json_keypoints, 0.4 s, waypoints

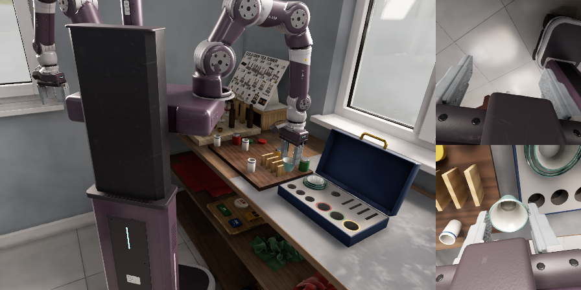R 217 -454 127, -1 1 -100, -72 -70 0, 52. L 204 516 258, 0 0 -100, 0 -100 0, 94. Base. Camera -825 -400 645, 89 19 -42, 22 -97 3
{"right": {"points": [217.3, -454.3, 246.9, 242.5, -428.3, 126.9, 190.7, -478.8, 126.9]}, "left": {"points": [204.0, 516.4, 378.0, 203.8, 459.2, 258.1, 203.9, 573.2, 257.9]}, "base": [0.0, 0.0, 0.000]}

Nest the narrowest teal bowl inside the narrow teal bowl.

{"right": {"points": [205.7, -537.2, 243.9, 227.9, -514.8, 124.0, 183.0, -558.1, 123.8]}, "left": {"points": [204.0, 516.9, 377.7, 203.9, 459.8, 257.7, 203.9, 573.8, 257.6]}}
